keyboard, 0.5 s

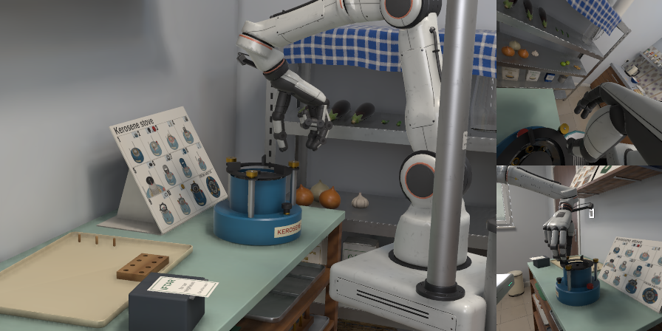R 134 373 2005, 0 100 -1, 90 1 43, 60, tips 21 26 176, 34 107 178, 9 107 178, -14 57 94, -30 55 85. Base. Camera 607, 0 21 98, 100 -2 0

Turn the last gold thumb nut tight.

> d38 r69 s56
